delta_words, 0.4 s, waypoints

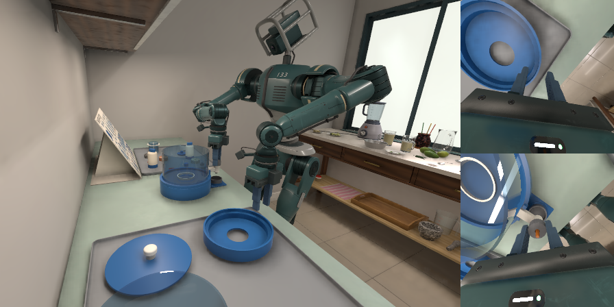R -40 302 894, 0 100 0, 23 0 97, 33. L 110 322 589, 0 100 0, 74 0 67, 36. Base. Camera 407, 2 28 96, 100 -6 0

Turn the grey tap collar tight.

R up 1 cw 28 close 33 L right 0 B500500500
